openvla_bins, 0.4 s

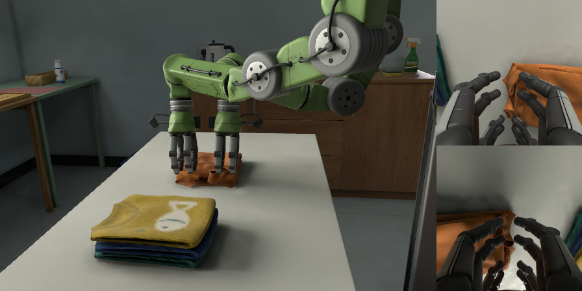R 22 59 993, -4 99 11, -13 11 -99, 17, tips 18 -17 146, 18 16 146, -18 16 146, -18 -16 146. L -89 58 1008, 5 99 10, 13 -11 99, 30, tips 19 23 146, 18 -23 147, -18 -23 146, -18 23 147. Base. Camera 413, -3 -95 -31

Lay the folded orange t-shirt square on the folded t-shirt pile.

127 131 121 128 128 128 33 128 129 128 128 128 128 128 128 128 128 128 128 127 131 121 128 128 128 60 128 128 128 128 128 128 128 128 128 128 128 128 128 128 128
